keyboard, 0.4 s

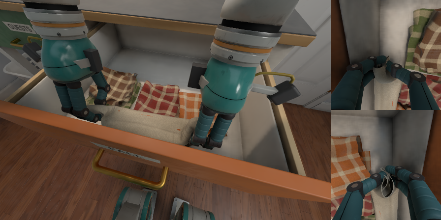R 69 225 83, -8 95 -29, -23 -30 -92, 0, tips 0 -5 143, 12 7 145, -12 8 145. L -153 226 137, -7 95 -29, 23 30 93, 0, tips 0 6 142, 12 -7 145, -12 -8 145. Base. Head 14 58. Camera 299, 0 85 53, 100 0 0

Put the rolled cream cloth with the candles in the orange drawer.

R> a1 f20 s4 L> a1 f20 s3
